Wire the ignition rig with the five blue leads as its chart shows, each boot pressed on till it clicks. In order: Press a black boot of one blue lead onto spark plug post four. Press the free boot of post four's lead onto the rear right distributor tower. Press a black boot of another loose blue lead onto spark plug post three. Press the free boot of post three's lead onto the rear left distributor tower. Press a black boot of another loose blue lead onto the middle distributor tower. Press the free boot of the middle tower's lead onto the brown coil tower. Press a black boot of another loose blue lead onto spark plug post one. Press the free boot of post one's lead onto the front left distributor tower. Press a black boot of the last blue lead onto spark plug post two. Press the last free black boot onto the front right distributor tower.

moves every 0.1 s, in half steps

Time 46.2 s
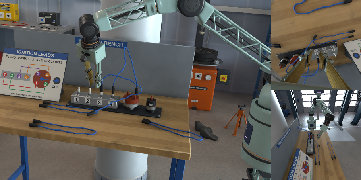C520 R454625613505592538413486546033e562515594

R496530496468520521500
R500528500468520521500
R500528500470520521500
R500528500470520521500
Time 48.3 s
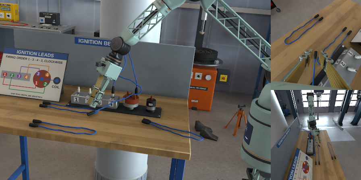C520 R452653611461590479453500588033e573498621

hold
R496508498
R491518495
R489534495
R492544497
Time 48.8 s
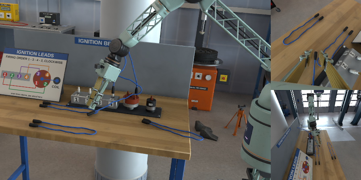C520 R451657610461590479453500588033e570501621

R496542500
R502532502498500502500
R506520503
R504516502
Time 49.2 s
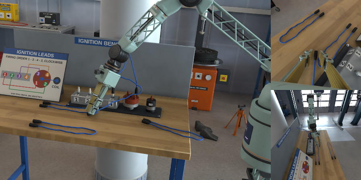C520 R451664610461589479453500588033e568505622

R502508500
R500502500
hold
R500500500500500500467
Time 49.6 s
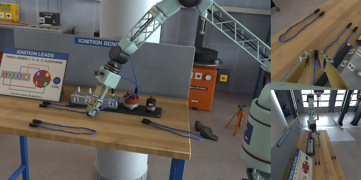C520 R451665611460589479453500588033e567506622

hold
R500500500
hold
hold
